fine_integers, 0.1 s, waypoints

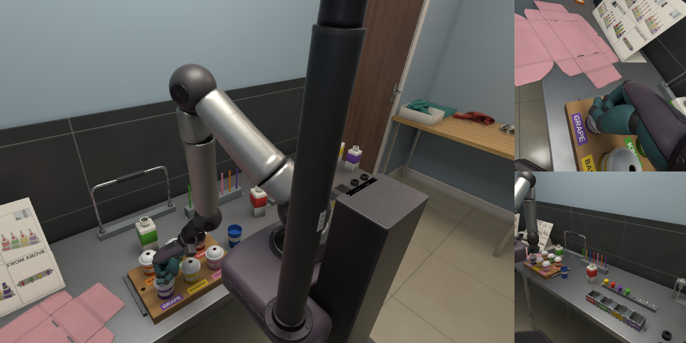R 324 230 99, -16 13 -98, 64 77 0, 0, tips 35 65 102, 21 42 64, 5 40 65, -10 38 59, -22 37 55. Base. Camera -253 426 828, 64 -57 -52, -64 -77 5
32385,23035,9879,-10077,-27669,-1065,0,3515,6498,10153,2092,4180,6356,524,4041,6467,-998,3750,5863,-2206,3709,5481,0,0,0

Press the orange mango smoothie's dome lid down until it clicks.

40167,23075,10848,-10022,-27715,-997,0,3476,6512,10139,2090,4190,6405,524,4099,6400,-1003,3784,5919,-2105,3649,5525,-7,74,-1
